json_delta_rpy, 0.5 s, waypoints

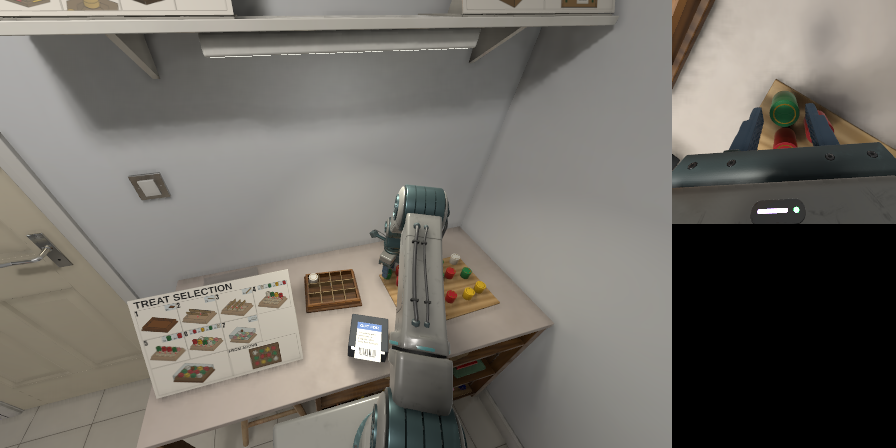R 606 -236 53, 1 0 -100, 63 -77 1, 50. Base. Head -14 40. Camera 6 129 855, 74 -19 -64, -24 -97 0

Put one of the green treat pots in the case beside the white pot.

{"arm": {"position": {"x": 0.0, "y": 0.0, "z": -6.1}, "rotation": {"roll": -0.1, "pitch": -0.1, "yaw": 0.0}, "grip": 0.09}}
